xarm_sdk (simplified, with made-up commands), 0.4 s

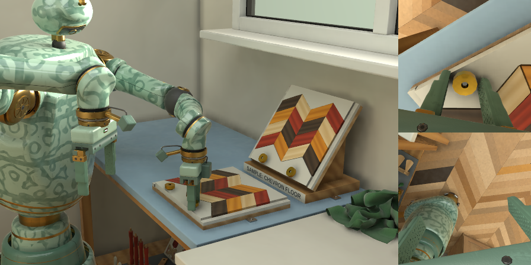R 417 -382 215, 0 0 -100, 0 -100 0, 110. L 526 -67 41, 0 0 -100, -7 100 0, 38. Base. Camera 925 -1315 628, -28 92 -29, 96 29 0
right.set_servo_cartesian([416.6, -382.2, 215.3, 179.9, 0.1, 0.1])
right.set_gripper_position(850)
left.set_servo_cartesian([526.4, -67.1, 41.4, 179.7, 0.0, -175.8])
left.set_gripper_position(295)
base.move(0.0, 0.0, 0.0)

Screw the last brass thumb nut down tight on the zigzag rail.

right.set_servo_cartesian([416.6, -381.9, 215.4, 179.9, 0.0, 0.1])
left.set_servo_cartesian([526.4, -66.9, 42.0, 179.7, 0.0, -131.0])
left.set_gripper_position(148)
